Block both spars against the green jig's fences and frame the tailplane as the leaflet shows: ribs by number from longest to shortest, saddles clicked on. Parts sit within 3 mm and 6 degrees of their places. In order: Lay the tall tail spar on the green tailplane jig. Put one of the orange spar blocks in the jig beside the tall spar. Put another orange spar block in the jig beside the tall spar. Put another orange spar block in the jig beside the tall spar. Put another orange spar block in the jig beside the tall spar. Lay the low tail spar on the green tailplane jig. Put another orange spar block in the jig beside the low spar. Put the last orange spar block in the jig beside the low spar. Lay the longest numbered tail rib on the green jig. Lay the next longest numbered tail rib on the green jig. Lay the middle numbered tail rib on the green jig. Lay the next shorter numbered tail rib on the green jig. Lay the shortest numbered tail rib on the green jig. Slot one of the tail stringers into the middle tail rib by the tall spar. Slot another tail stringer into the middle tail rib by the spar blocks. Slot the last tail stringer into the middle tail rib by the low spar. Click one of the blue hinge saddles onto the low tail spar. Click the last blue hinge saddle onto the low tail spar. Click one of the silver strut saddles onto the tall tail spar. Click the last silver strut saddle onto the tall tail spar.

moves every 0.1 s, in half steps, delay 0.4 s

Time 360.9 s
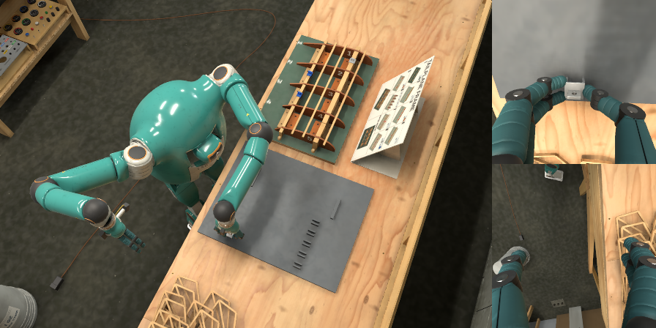C563 R378860370505600498584495447126t500425646i512574647m488574647e315835402 L463910387500600500590500457020t500519644i512482646m488482646e493843454

L559458567
L565470573
L567478577502500502500
L569486579
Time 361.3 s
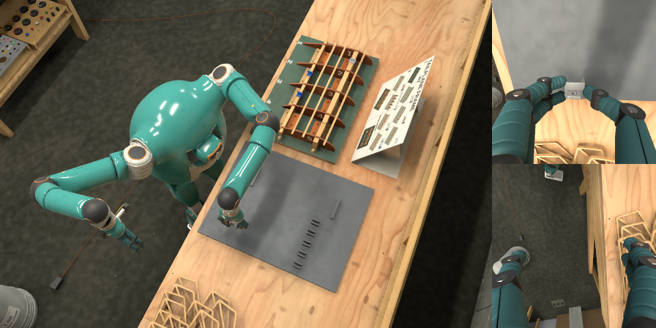C563 R378860370505600499584495447126t500425646i512574647m488574647e315835402 L469896394500600500590500457020t500519644i512482646m488483646e499836460

L571492581
L571494581
L573496581
L573498581504500502500
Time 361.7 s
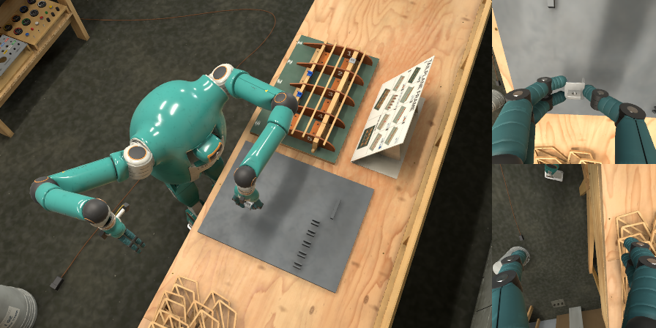C563 R378860370505600499584495447126t500425646i512574647m488574647e315835402 L483890411499600500590501457020t500519644i512482646m488483646e515830475

L573500583i500519492m500519493
L573500583e530500597
L573500583502498500500
L571500583
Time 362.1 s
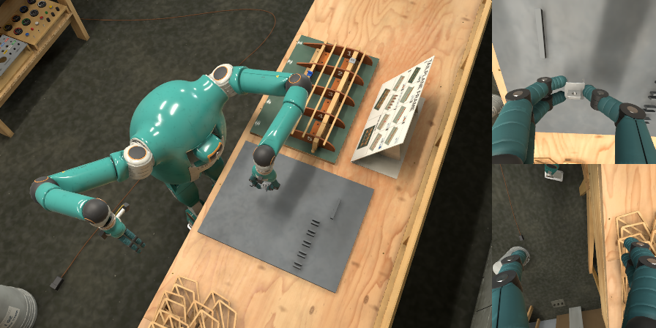C563 R378860370505600499584495447126t500425646i512574647m488574647e315835402 L498889429499600500590501457020t500519644i512482646m488483646e528829494

L573502583
L573498581
L573498581500500502500
L573500583502500502500
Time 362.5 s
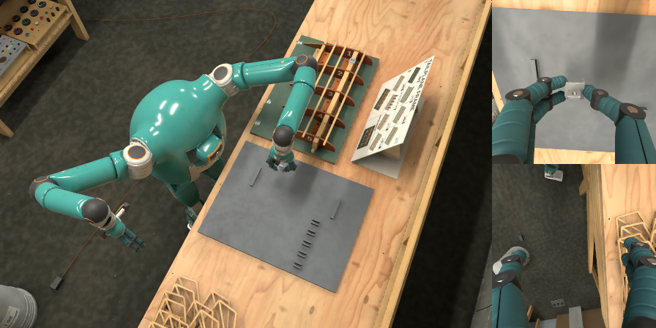C563 R378860370505600498584495447126t500425646i512574647m488574647e315835402 L512889445498600501590503457020t500519644i512482646m488482646e535830516

L573500583
L573500581t500478490
L571500581e481502569
L565500575e479500559
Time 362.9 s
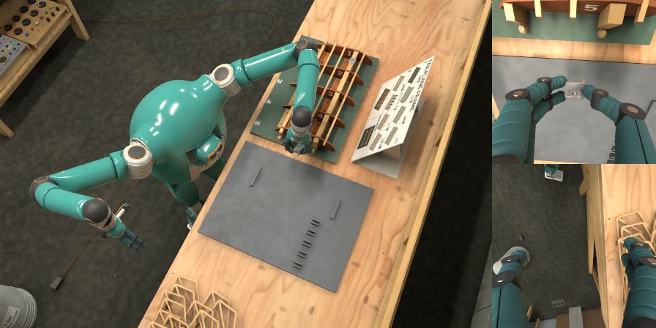C563 R378860370505600499584495447126t500425646i512574647m488574647e315835402 L529889466496600501591504458020t500519644i512482646m488482646e536833537

L557500566
L548502554502498500500
L538508544
L525512527
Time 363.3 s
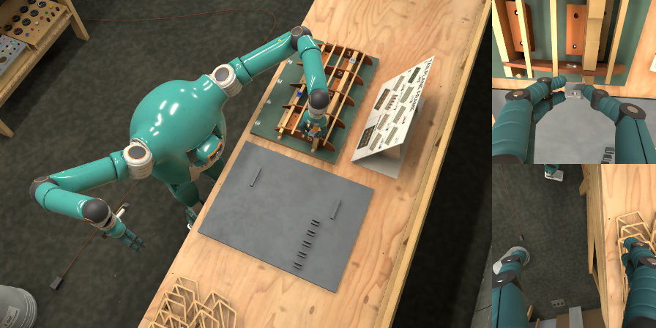C563 R378860370505600499585495447126t500425646i512574647m488574647e315835402 L545889484496600502591505458020t500519644i512482646m488483646e533835554

L513516515500500500500
hold
L500504500
hold
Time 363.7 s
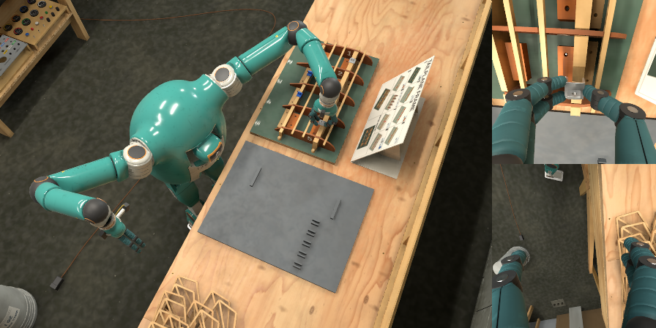C563 R378860370505600498584495447126t500425646i512574647m488574647e315834402 L554890496495600503591505459020t500519644i512482646m488483646e530836562

hold
L500504500500502498500
L502508500
L502512500498502500500
L502512500
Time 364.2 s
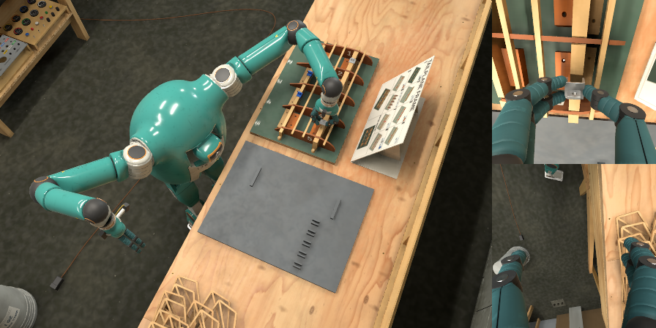C563 R378860370505600498584495447126t500425646i512574647m488574647e315834402 L555892497495600503591505458020t500519644i512482646m488483646e529836563

L500512500
L500512500
L500516500
L500518500
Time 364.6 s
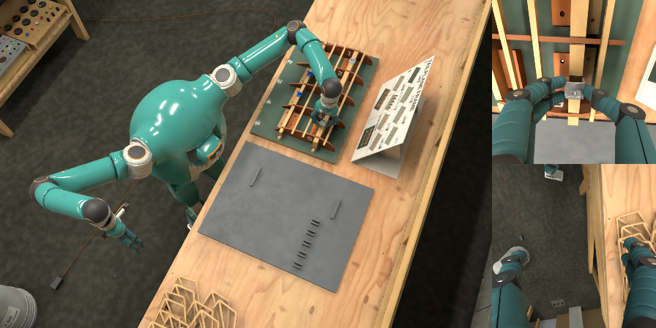C563 R378860370505600498584495447126t500425646i512574647m488574647e315834402 L556894497496600502590505457020t500519644i512482646m488483646e529837564

L500516500
L500514500
L500518500
L500522500
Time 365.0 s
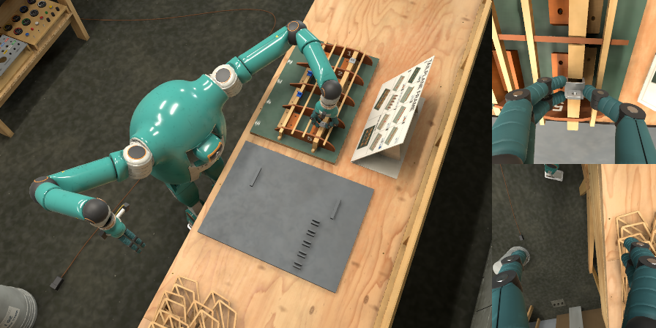C563 R378860370505600498584495447126t500425646i512574647m488574647e315834402 L556896497496600502590504457020t500519644i512482646m488483646e529837564

L500522500t500477489m500519492
hold
L500514500t500476489i500520492m500520492
L500508500
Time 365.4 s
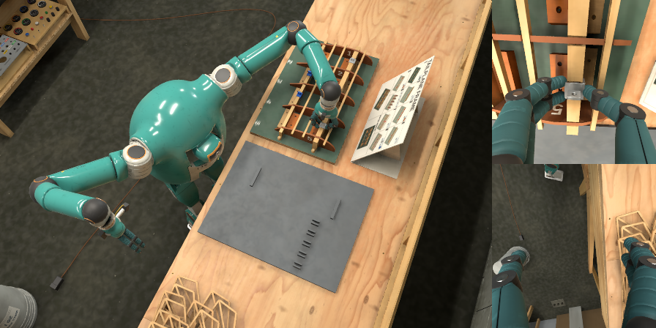C563 R378860370505600498584495447126t500425646i512574647m488574647e315834402 L556898497497600502590504457020t500519644i512482646m488482646e529838564

L500504500
L500500500
hold
hold
L500500500
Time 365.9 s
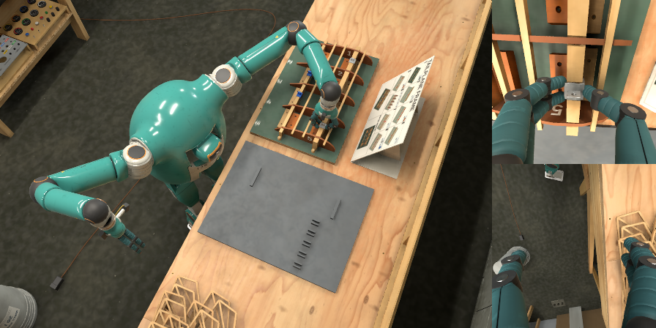C563 R378860370505600499585495447126t500425646i512574647m488574647e315834402 L556898497496600502590504457019t500519644i512482646m488482646e529838564

L500498500
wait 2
Lt500487495i500511496m500511496
L498498500t500501500i500501500m500501500
Lt500501500i500499500m500499500
L498496502t500502500i500497500m500497500
L498486502t500502500i500497500m500497500
L498470500m500497500
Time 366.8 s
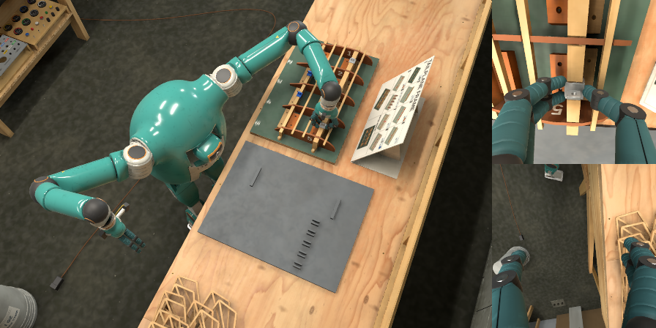C563 R378860370505600498584495447126t500425646i512574647m488574647e315835402 L556898497496600502590504457020t500519644i512482646m488482646e529838564

L498454498i500498500
L496442494i500497500m500497500
L487432485t500501500i500497500
L477426475t500502501m500498500
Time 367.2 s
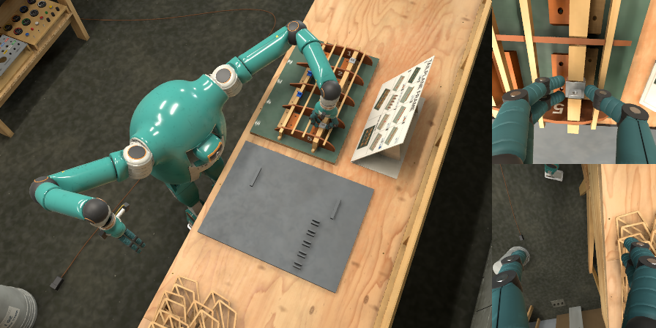C563 R378860370505600498584495447126t500425646i512574647m488574647e315834402 L555897497496600502590504457025t500523645i512480646m488480646e529838564

L464432458e506476464
L454442446m500499500
L445458436t500501500
L437472429
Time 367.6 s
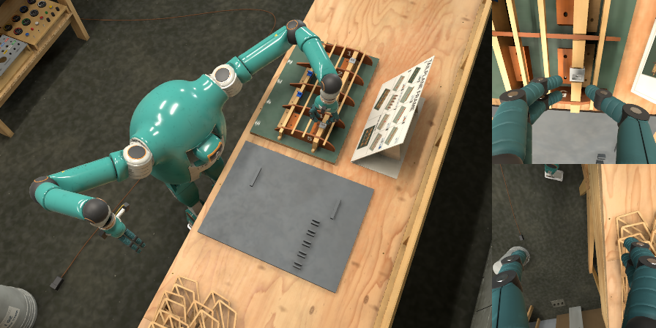C563 R378860370505600498584495447126t500425646i512574647m488574647e315834402 L554884495496600502590504457030t500524645i512477646m488477646e529835563

L433486425
L433494423
L433500423e505480428
L433502425
